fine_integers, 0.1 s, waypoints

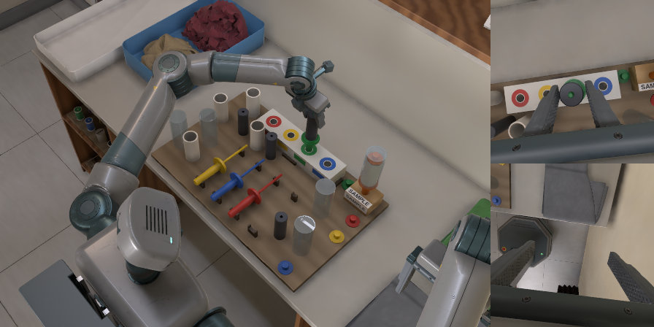R 379 -469 477, 0 0 -100, 0 -100 0, 128. L 755 150 215, 34 0 -94, 0 -100 0, 45. Base. Camera -145 -535 1461, 41 45 -80, 74 -67 0
37947,-46860,47725,-31387,-8,52,12800,75521,14978,21465,-30936,51,-5415,4549,0,0,0

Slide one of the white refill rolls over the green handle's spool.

37935,-46898,47723,-31397,-4,41,12800,71085,15391,22473,-30932,-95,-5453,4549,-18,-47,-4
